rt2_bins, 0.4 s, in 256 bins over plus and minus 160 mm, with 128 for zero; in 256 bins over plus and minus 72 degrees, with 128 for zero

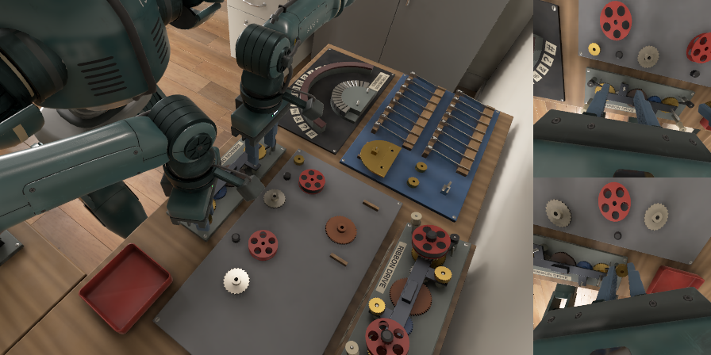R 380 -125 67, -1 0 -100, 46 -89 0, 20. L 375 47 73, 0 1 -100, 0 -100 -1, 44. Base. Camera 604 -290 550, -31 49 -81, 82 57 2

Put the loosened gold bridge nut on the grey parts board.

0 147 109 120 128 128 101 255 99 92 126 128 128 128 153 128 128 128
